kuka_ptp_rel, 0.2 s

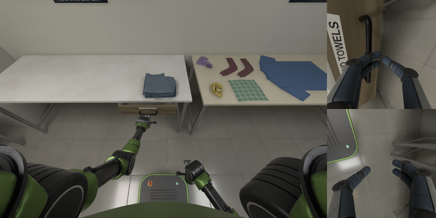R joints -30 -39 120 6 -91 32, 227 -161 719, 46 -1 -89, 88 -2 47, 49, tips 0 -34 145, 12 33 147, -12 33 147. L joints -10 15 56 -3 -57 12, 659 144 671, 82 1 -58, -58 -1 -82, 3, tips 0 11 145, 12 -10 147, -12 -10 147. Torso joints 614. Base. Head 0 55. Camera 102 -1 1610, 57 0 -82, 0 -100 0

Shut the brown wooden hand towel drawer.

R: GRIP(49.8)
L: PTP_REL {A1 0.08, A2 0.77, A3 -1.11, A4 0.01, A5 0.34, A6 -0.07}
L: GRIP(9.9)
